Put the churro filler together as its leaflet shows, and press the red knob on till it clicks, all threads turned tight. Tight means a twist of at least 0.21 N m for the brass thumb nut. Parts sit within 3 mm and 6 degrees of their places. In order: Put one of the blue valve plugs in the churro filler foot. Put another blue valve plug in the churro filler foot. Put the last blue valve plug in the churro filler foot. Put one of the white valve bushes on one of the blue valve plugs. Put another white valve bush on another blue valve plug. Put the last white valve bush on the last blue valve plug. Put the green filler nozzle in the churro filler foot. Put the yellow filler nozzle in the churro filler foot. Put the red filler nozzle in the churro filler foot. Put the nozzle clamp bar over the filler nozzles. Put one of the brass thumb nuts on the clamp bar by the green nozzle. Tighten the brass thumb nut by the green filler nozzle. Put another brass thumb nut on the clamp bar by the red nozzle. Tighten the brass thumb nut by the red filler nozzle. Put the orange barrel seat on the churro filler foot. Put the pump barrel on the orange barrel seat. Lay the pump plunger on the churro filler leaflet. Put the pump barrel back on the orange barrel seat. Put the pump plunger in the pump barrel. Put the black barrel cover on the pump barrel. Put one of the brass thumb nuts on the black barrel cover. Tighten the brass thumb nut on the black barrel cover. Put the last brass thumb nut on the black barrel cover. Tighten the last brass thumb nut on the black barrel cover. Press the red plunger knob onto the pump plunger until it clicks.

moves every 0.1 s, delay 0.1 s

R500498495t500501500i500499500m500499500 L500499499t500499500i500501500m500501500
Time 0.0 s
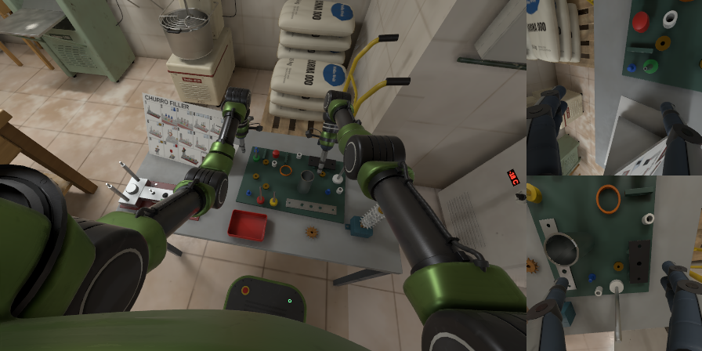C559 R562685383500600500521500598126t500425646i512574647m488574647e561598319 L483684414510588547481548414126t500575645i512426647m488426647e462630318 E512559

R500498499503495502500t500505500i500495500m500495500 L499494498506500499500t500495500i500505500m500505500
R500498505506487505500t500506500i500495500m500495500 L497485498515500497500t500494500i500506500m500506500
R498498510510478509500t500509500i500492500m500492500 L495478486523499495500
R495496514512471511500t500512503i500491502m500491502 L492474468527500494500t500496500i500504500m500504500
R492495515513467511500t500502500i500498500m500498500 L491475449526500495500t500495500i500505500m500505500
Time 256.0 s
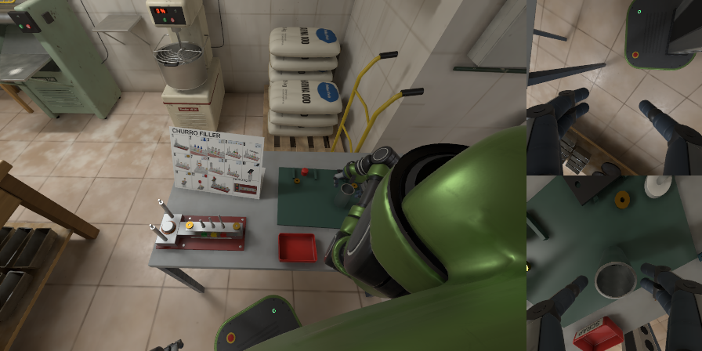C554 R590695372503600497585496448074t500454646i512545647m488544647e558652292 L440708232489596525538527411070t500544645i512457647m488457647e471628156 E472554

hold
Rt500504500i500496500m500496500
Ri500495500m500495500
Rt500504500m500495500
Rt500505500i500495500m500495500
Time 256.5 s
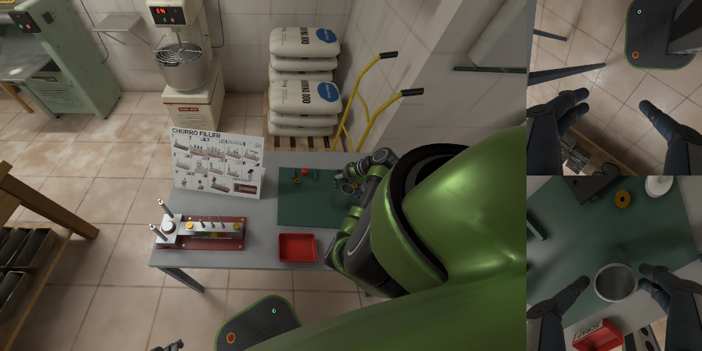C554 R590696372503600498585496448067t500457646i512541647m488541647e558652292 L440708232489596525538527411070t500544645i512457647m488457647e471628156 E472554

Rt500505500i500495500m500495500
Rt500505500i500495500m500495500
Rt500505500i500495500m500495500
Rt500505500i500495500m500495500
Rt500505500i500495500m500495500
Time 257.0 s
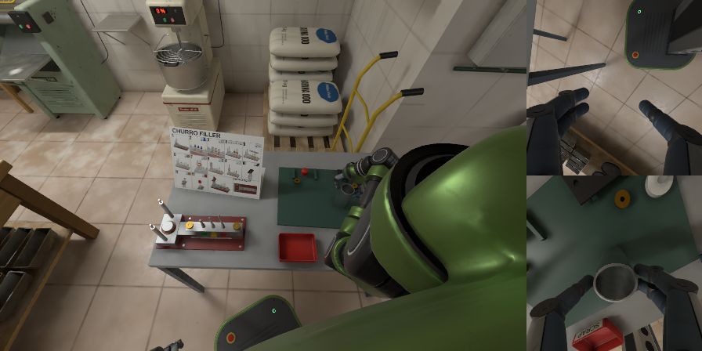C554 R590696372503600498585496448053t500464646i512535647m488534647e558652292 L440708232489596525538527411070t500544645i512457647m488457647e471628156 E472554

Rt500501500i500499500m500499500
Rt500513497i500491498m500491498
Rt500525492i500481495m500481495
Rt500533487i500474492m500474492
Rt500531488
Rt500531488i500473492m500473492
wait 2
R499494499
R498489499
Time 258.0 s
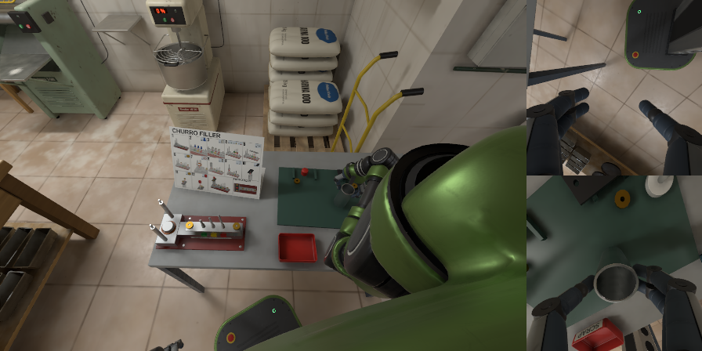C554 R590696372503600498585496448047t500469644i512533647m488532647e558652292 L440708232489596525538527411070t500544645i512457647m488457647e471628156 E472554

R489483498502499499500
R478479497503497499500
R461475495504494499500
R447471494504492499500
R436467493505490499500
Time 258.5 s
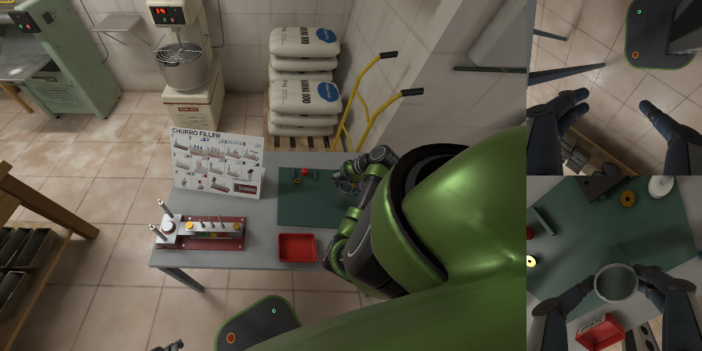C554 R585691372504600500587496450047t500469645i512533647m488532647e555653290 L440708232489596525538527411070t500544645i512457647m488457647e471628156 E472554

R429465492505489499500
R426463491504488499500
R424463491504487500500
R424465490503486501500
R423467490503486501500
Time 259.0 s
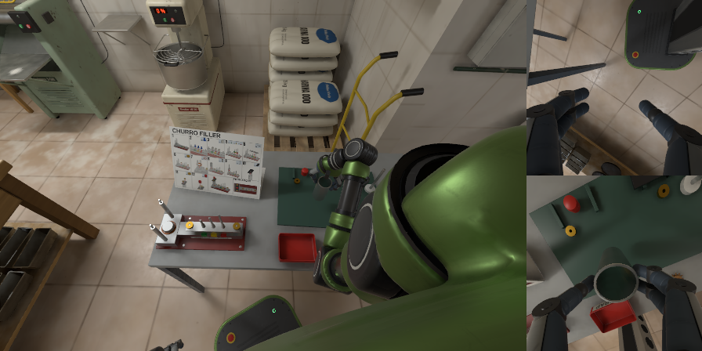C554 R559677370506600507593497463047t500469645i512533647m488532647e548655284 L440708232489596525538527411070t500544645i512457647m488457647e471628156 E472554

R423469489501486502500
R422470489501486502500
R421473489500487502500
R420475488499487501500
R419478487498488501500
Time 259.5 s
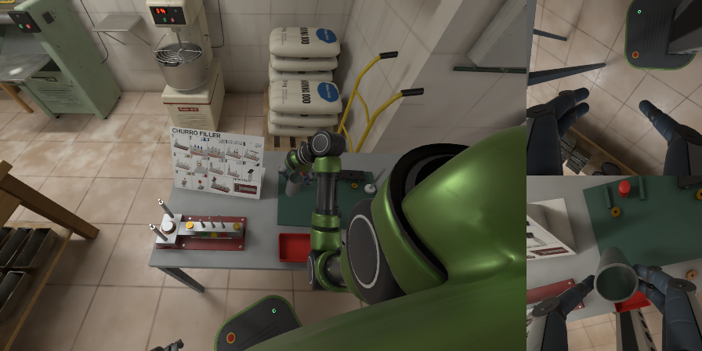C554 R529666366503599510598499481047t500469644i512533647m488532647e544655284 L440708232489596525538527411070t500544645i512457647m488457647e471628156 E472554

R419480486497489501500
R418483486496490501500
R418486486495490500500
R418489485495491499500
R418491484495492498500
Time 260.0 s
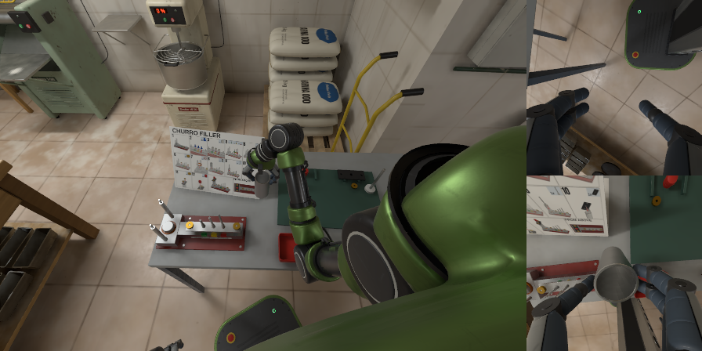C554 R497658361502600507600498496047t500469644i512533647m488532647e536653291 L440708232489596525538527411070t500544645i512457647m488457647e471628156 E472554

R417494482495493497500
R417496481494494497500
R417500480494495496500
R418503480495496495500
R419506479495496495500
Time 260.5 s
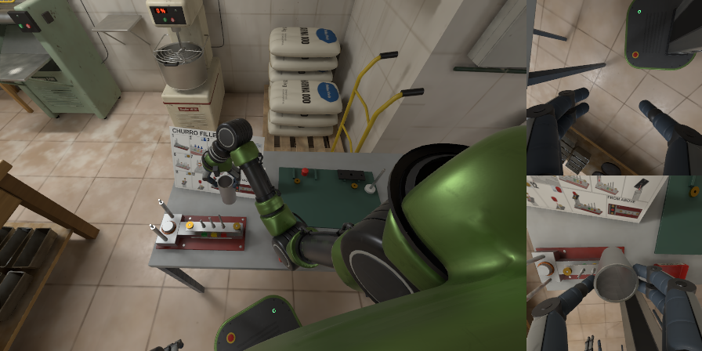C554 R465657355506600499600494506047t500469644i512533647m488532647e521648299 L440708232489596525538527411070t500544645i512457647m488457647e471628156 E472554

R419508479496496495500
R420511478496497495500t500530489
R421514478497497494500
R423518477498498495500
R427521478499498497500
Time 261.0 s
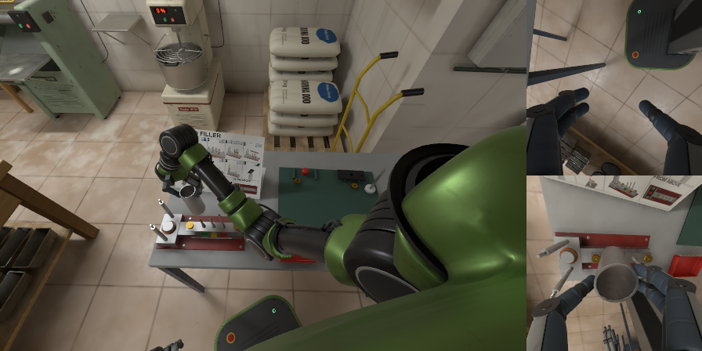C554 R433661347515599493598486511047t500469645i512533647m488532647e503640303 L440708232489596525538527411070t500544645i512457647m488457647e472628156 E472554

R434525480501498500500
R444528483503498504500
R458530487505499508500
R472531491506499511500
R485528495506500511500
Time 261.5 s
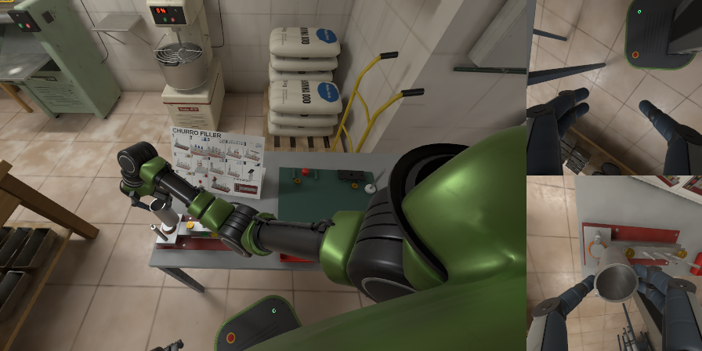C554 R408671340516599495598485514047t500469645i512533647m488532647e489631302 L440709232489596525538527411070t500544645i512457647m488457647e472628156 E472554

R493523498505500509500
R498515499
R500507500
hold
hold
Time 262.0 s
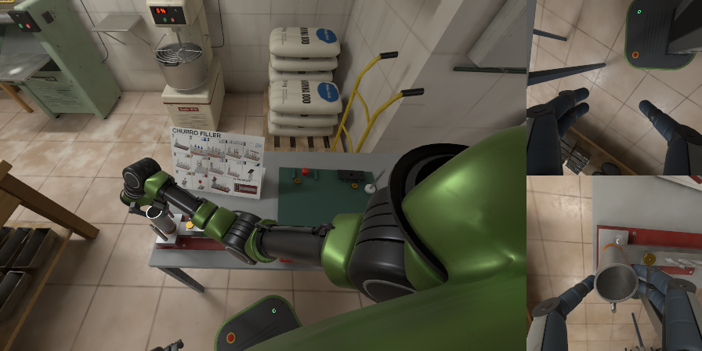C554 R403679339506600500599494514047t500469645i512533647m488532647e492635299 L440708232489596525538527411070t500544645i512457647m488457647e472628156 E472554

hold
hold
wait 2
R503498500
hold
R504498500
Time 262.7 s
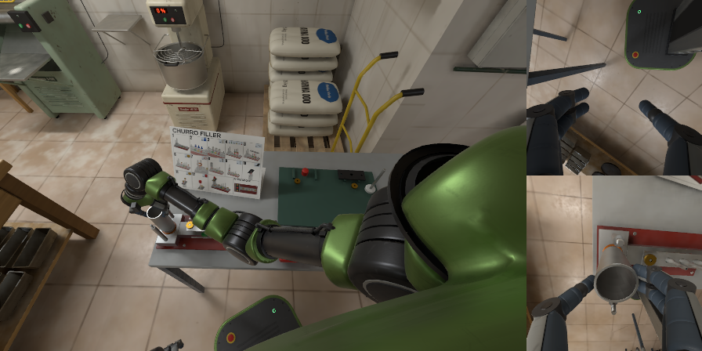C554 R403680339505600501599495514047t500469645i512533647m488532647e492635299 L440708232489596525538527411070t500544645i512457647m488457647e472628156 E472554

hold
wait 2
R501499499
hold
R501501499
R500505499
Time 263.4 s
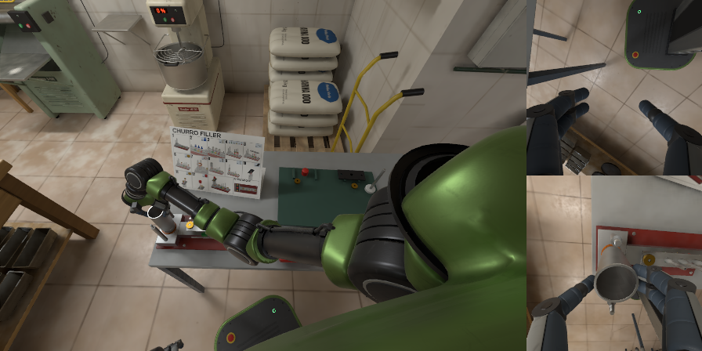C554 R404680339505600500599495514047t500469645i512533647m488532647e493635299 L440708232489596525538527411070t500544645i512457647m488457647e472628156 E472554

R500509499
R500510499
R500509500500500500500
R501508500
R501507500
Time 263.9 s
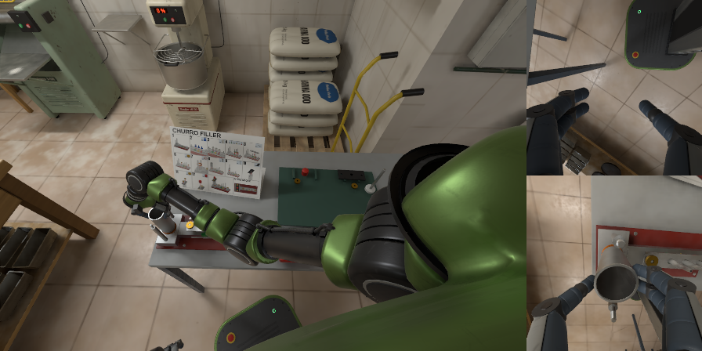C554 R403683339505600500599495514047t500469645i512533647m488532647e493635298 L440708232489596525538527411070t500544645i512457647m488457647e472628156 E472554

R501505500
R502504500
Rt500530490i500472491m500472491
hold
R501499499
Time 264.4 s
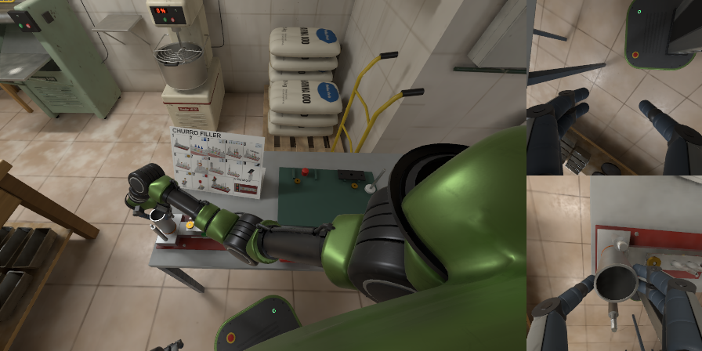C554 R403686339506600500599494514047t500469645i512533647m488532647e493635298 L440708232489596525538527411070t500544645i512457647m488457647e472628156 E472554

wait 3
Rt500526492i500476493m500476493
Rt500511498i500490498m500490498
Rt500499500i500501500m500501500
Rt500498500i500502500m500502500
Rt500498500i500503500m500503500
Rt500497500i500503500m500503500
Rt500492500i500508500m500508500
Ri500507500m500507500
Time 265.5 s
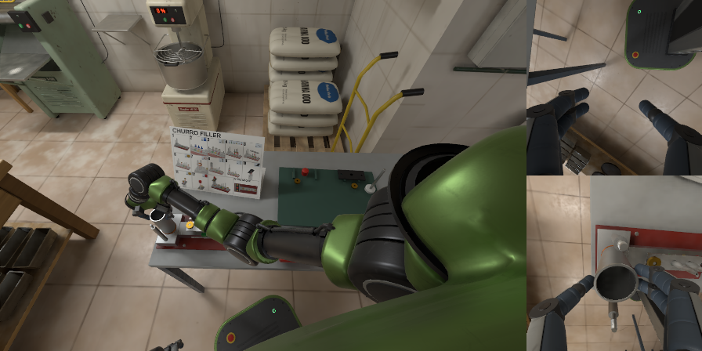C554 R403686339506600500599494514055t500464645i512537647m488536647e493635298 L440708232489596525538527411070t500544645i512457647m488457647e472628156 E472554

Ri500504500
Rm500501500
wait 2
R502495500
R502488500
R502478500500500499500
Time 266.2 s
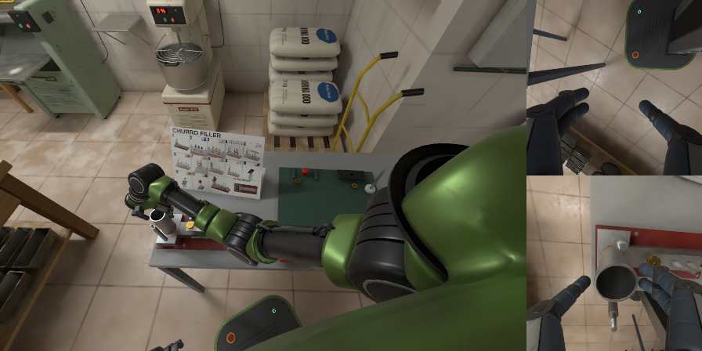C554 R403685339506600500599494514067t500458645i512542647m488542647e493635298 L440708232489596525538527411070t500544645i512457647m488457647e472628156 E472554

R506469501
R522466508499503497500
R542468516498505495500i500499500m500499500
R561475523497508495500
R572482528498509496500t500502500i500497500m500497500
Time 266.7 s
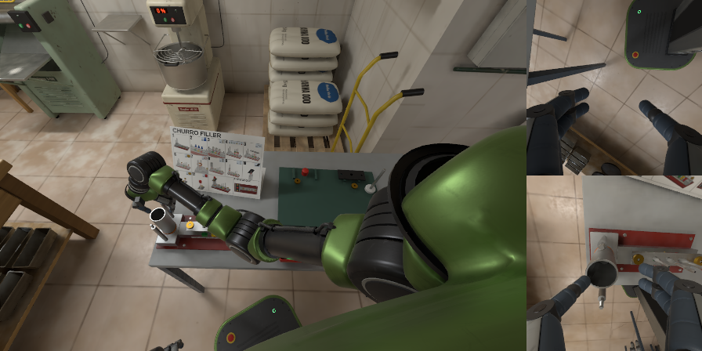C554 R411674342509600499599491511067t500458645i512542647m488541647e494636300 L440709232490596525538527411070t500544645i512457647m488457647e472628156 E472554

R579489529498510497500t500507500i500495500m500495500
R581492530499511498500t500504500i500497500m500497500
R583495530500512498500t500506500i500495500m500495500
R583497530500512499500t500514498i500488499m500488499
R583498529501512499500t500503500i500498500m500498500
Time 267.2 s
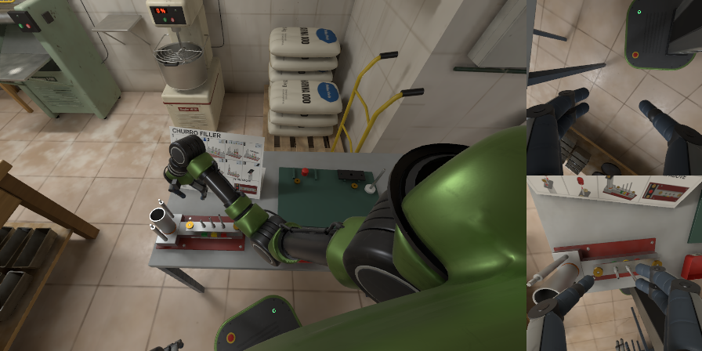C554 R437670352511599496599489498057t500463645i512537647m488537647e509644300 L440708232489596525538527411070t500544645i512457647m488457647e472628156 E472554

R583498528501512499500t500511499i500491499m500491499
R583499527501512499500t500497501i500500501m500500501
R583499526500512499500t500499501i500498500m500498500
R584499525500512498500
R584499524501512498500t500502500i500497500m500497500
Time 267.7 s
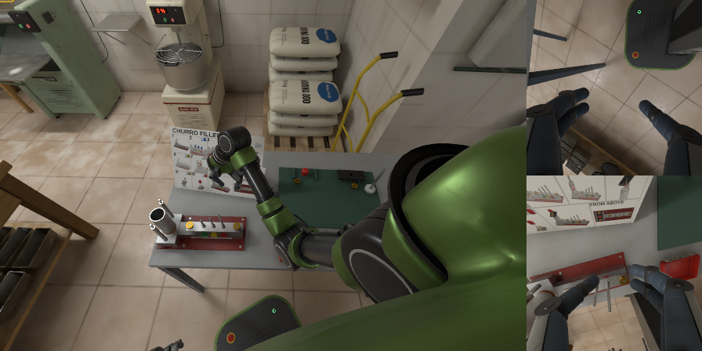C554 R469670363510599495598489482042t500470645i512530647m488530647e524649298 L440708232489596525538527411070t500544645i512457647m488457647e472628156 E472554

R584500523501511498500t500507498i500494499m500494499
R584500522501511499500t500503500i500497500m500497500
R584500521501510499500t500504500i500497500m500497500
R584500520501509499500t500512497i500490498m500490498
R585501518500508498500t500501500i500499500m500499500
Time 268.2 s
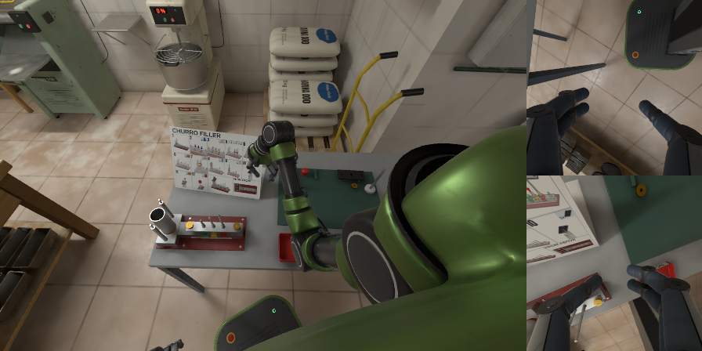C554 R505670373510599494593488466032t500476645i512525646m488525646e535652297 L440708232489596525538527411070t500544645i512457647m488457647e471628156 E472554

R585501517500508498500t500509497i500492498m500492498
R585501516500507498500t500496502i500502501m500502501
R585501515500506498500t500505499i500495499m500495499
R585501514500506498500t500495502i500503501m500503501
R585501513500505498500m500503501
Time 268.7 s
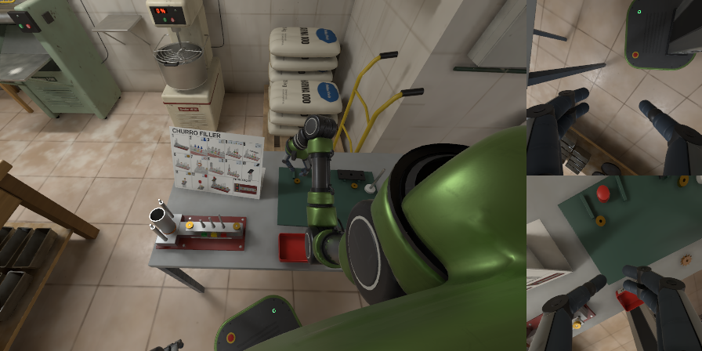C554 R539670380511599493589487457020t500482644i512519645m488518645e544651299 L440708232489596525538527411070t500544645i512457647m488457647e471628156 E472554

R586501512500504498500
R586502511500504498500t500498501
R586502509500503498500i500501501
R586502508500503498500
R586502507500502498500
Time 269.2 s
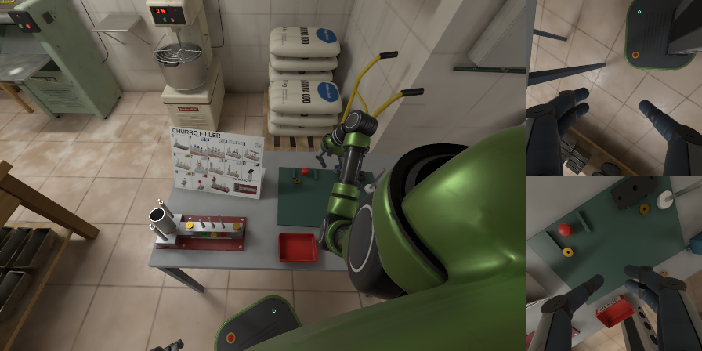C554 R572671385513599492586485452028t500477646i512522647m488522646e554648305 L440708232489596525538527411070t500544645i512457647m488457647e471628156 E472554

R586502506500502498500
R585503506
R583502505500502498500
R578502505
R571501504
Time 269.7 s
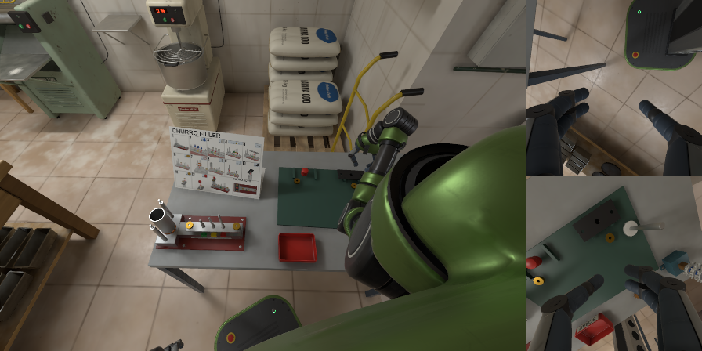C554 R605673387514599491585483450028t500477646i512522647m488522646e569642312 L440708232489596525538527411070t500544645i512457647m488457647e471628156 E472554

R561501503
R551501502
R536503501500500499500
R523505500
R512505500
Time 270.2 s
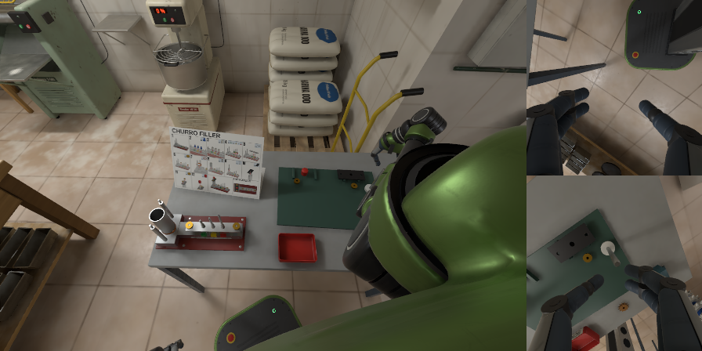C554 R627674388514599491584483449028t500477646i512522647m488522646e581633318 L440708232489596525538527411070t500544645i512457647m488457647e471628156 E472554

hold
hold
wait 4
R498499499
R497499499
hold
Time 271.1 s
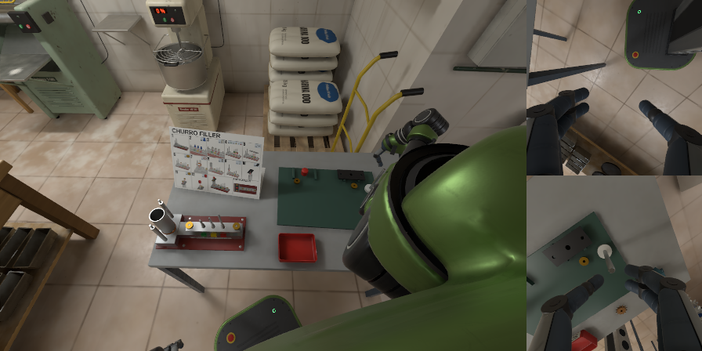C554 R629675389515598491584482449028t500477646i512522647m488522646e583632318 L440708232489596525538527411070t500544645i512457647m488457647e471628156 E472554

hold
hold
hold
R499507498
R499516498
R499523498
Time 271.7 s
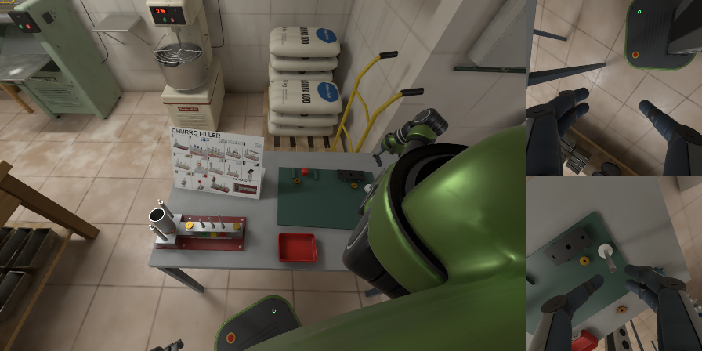C554 R629676389515598491584482449028t500477646i512522647m488522646e582632318 L440708232489596525538527411070t500544645i512457647m488457647e471628156 E472554

R499524498
R499520499
R499514499
hold
hold
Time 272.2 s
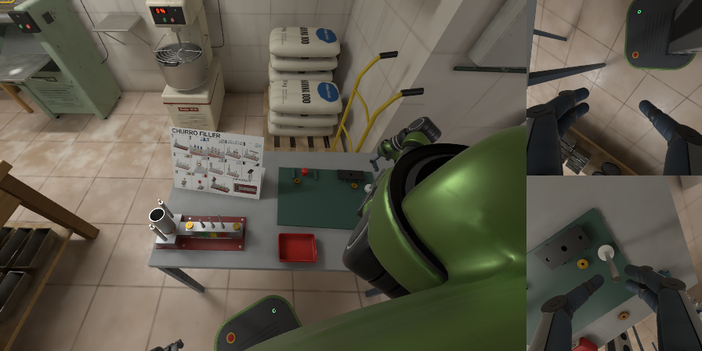C554 R629684388515598490584482449028t500477646i512522647m488522646e582633317 L440708232489596525538527411070t500544645i512457647m488457647e471628156 E472554

hold
Rt500504500i500495500m500496500
Rt500505500i500494500
Rt500505500i500494500m500496500
Rt500505500i500494500m500496500
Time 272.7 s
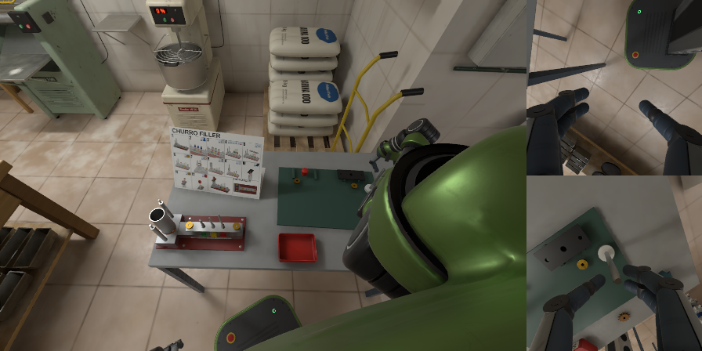C554 R628685388515598490584482449022t500480646i512519647m488519646e582633317 L440708232489596525538527411070t500544645i512457647m488457647e471628156 E472554

Rt500505500i500494500m500496500
Rt500505500i500494500m500496500
Rt500505500i500494500m500496500
Rt500505500i500494499m500496500
Rt500501500i500499499m500495500
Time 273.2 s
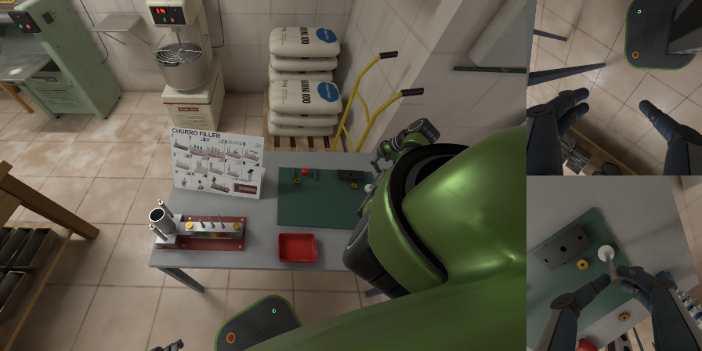C554 R628685388515598491584482449009t500487646i512511647m488514646e582633317 L440708232489596525538527411070t500544645i512457647m488457647e471628156 E472554

Rm500495500
Rm500495500
Rt500500499m500495500
Rt500502499m500500499
Rt500511496i500491497m500494497
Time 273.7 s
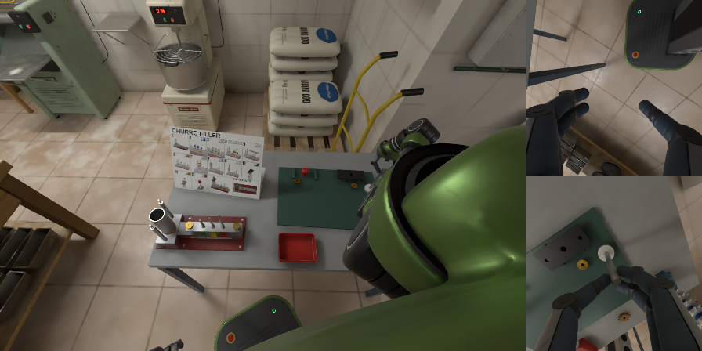C554 R628685388515598491584482449005t500487646i512512647m488507647e582633317 L440708232489596525538527411070t500544645i512457647m488457647e471628156 E472554

Rt500520490i500484493m500488493
Rt500525486i500478489m500483491
Rt500521488m500488494
Ri500476488
hold
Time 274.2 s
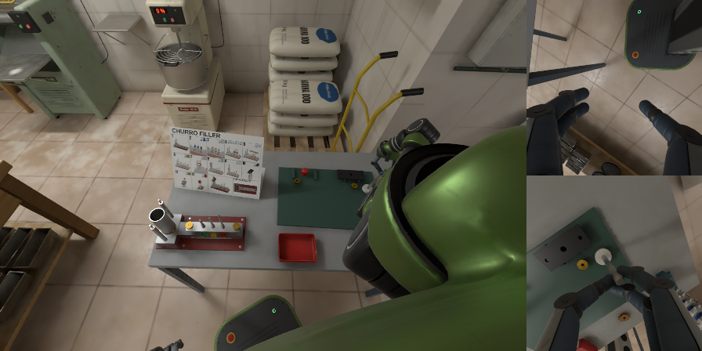C554 R628685388515598490584482449000t500493643i512512647m488499642e581633317 L440708232489596525538527411070t500544645i512457647m488457647e471628156 E472554

hold
R499494499
R498488499
R491480497500501500500
R480475495500502500500
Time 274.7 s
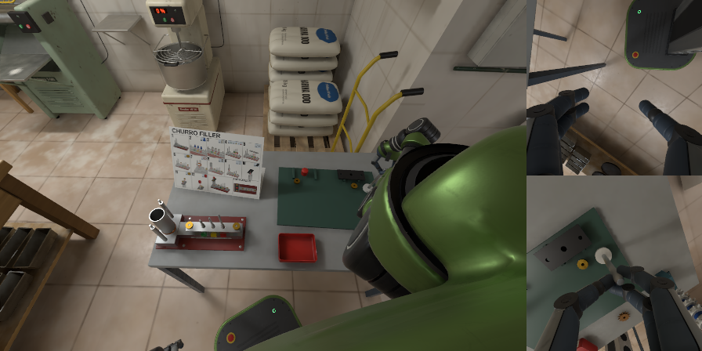C554 R628684388515598491584482449000t500493643i512512647m488498642e581633317 L440708232489596525538527411070t500544645i512457647m488457647e471628156 E472554

R462472491500503499500
R445473487501504499500
R431475484501504499500t500519490
R423477482502505499500
R419479481502505499500
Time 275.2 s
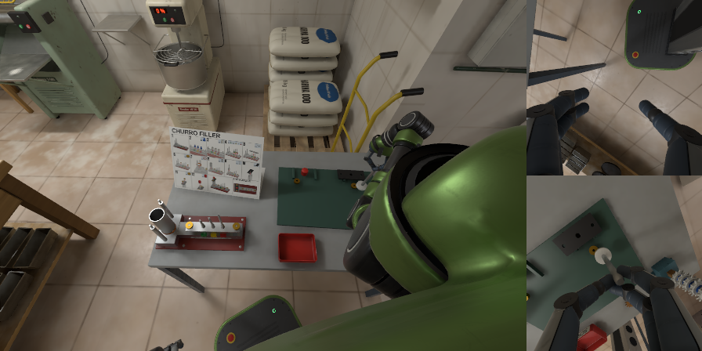C554 R614674386516598491582482446000t500493643i512512647m488498642e573640312 L440708232489596525538527411070t500544645i512457647m488457647e471628156 E472554

R418481481503506499500
R417483480503506499500i500475487
R417484480504506499500
R417484480504505500500
R417483480504504501500
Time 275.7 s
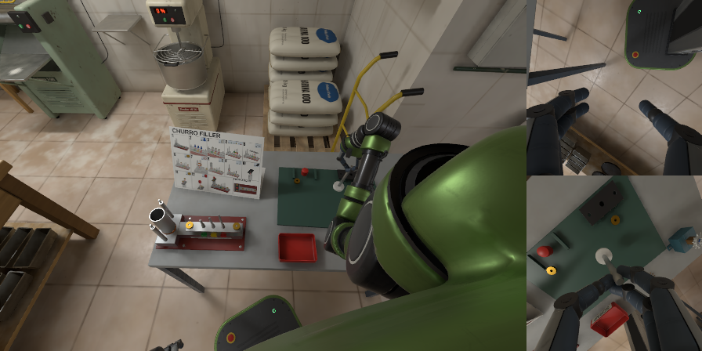C554 R582667379517598494577482439000t500493643i512512647m488498642e557649301 L440708232489596525538527411070t500544645i512457647m488457647e471628156 E472554

R417484480503503501500
R417484480503503502500
R417484480
R418484480502501502500
R418484480501499502500t500518490
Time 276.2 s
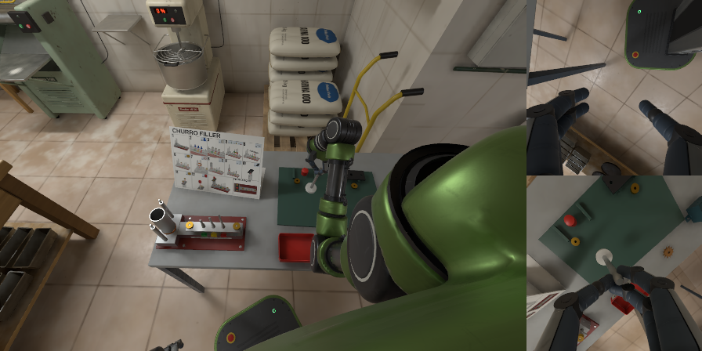C554 R550661372517599498575486435000t500493643i512512647m488498642e546653292 L440708232489596525538527411070t500544645i512457647m488457647e471628156 E472554

R418484480501497502500
R418485480500496502500
R418485480500494502500
R418485480499493502500
R418485480499491502500t500518491i500474486
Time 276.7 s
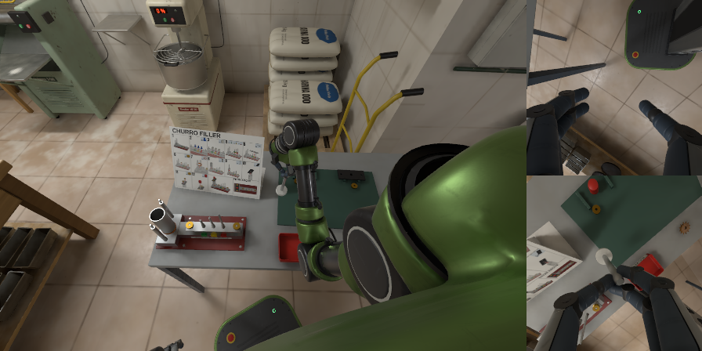C554 R521656366515599499576487437000t500493643i512512647m488498642e538654291 L440708232489596525538527411070t500544645i512457647m488457647e471628156 E472554

R418485479498489501500
R417485479497488500500
R417485479497486499500
R417485479497485498500
R418485479497484498500
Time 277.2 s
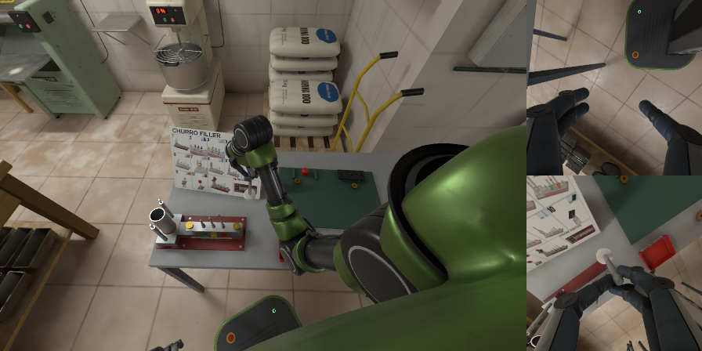C554 R485650358515599499585486450000t500492644i512512647m488498642e526650296 L440708232489596525538527411070t500544645i512457647m488457647e471628156 E472554

R418485479497483498500
R418485478497483498500
R418485478497482497500
R418485478498482497500
R418485478498482497500
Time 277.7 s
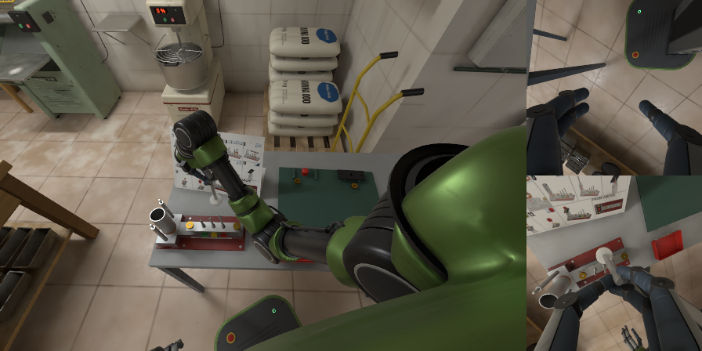C554 R453645351520598498594481471000t500492644i512512647m488498642e507642302 L440708232489596525538527411070t500544645i512457647m488457647e472628156 E472554

R419486478498483497500
R421487478498484498500
R426489479499485498500
R433491481500487499500
R443495484500489500500
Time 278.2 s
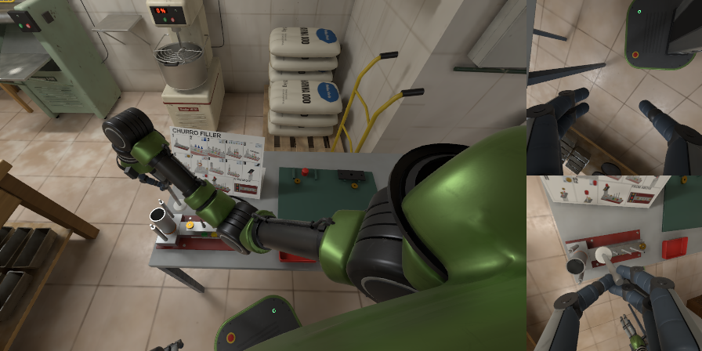C554 R422640343525597501597475493000t500492644i512511647m488498642e487628304 L440708232489596525538527411070t500544645i512457647m488457647e472628156 E472554

R453499487501492502500t500518491i500473485
R468505491500494502500
R481509495
R492508497
hold
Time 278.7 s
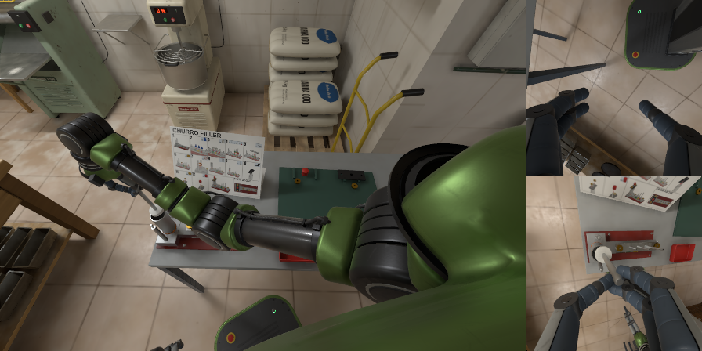C554 R404640338525597504597475504000t500492644i512511647m488498642e477619303 L440708232489596525538527411070t500544645i512457647m488457647e472628156 E472554

R500501499501500501500
hold
hold
R502499500
hold
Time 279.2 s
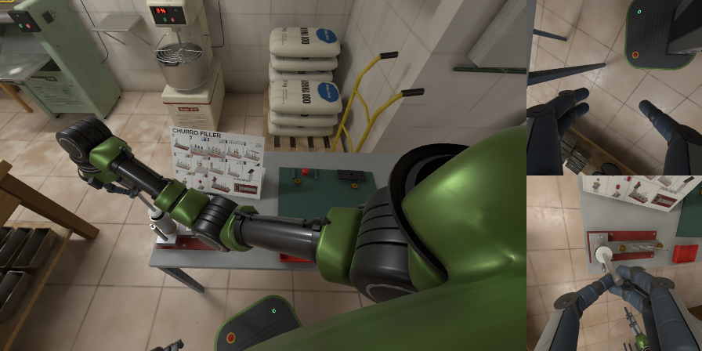C554 R402642338524597504597476504000t500492644i512511647m488498642e477619302 L440708232489596525538527411070t500544645i512457647m488457647e472628156 E472554

hold
R503499500
R504499500
R504499500t500517492
hold
hold
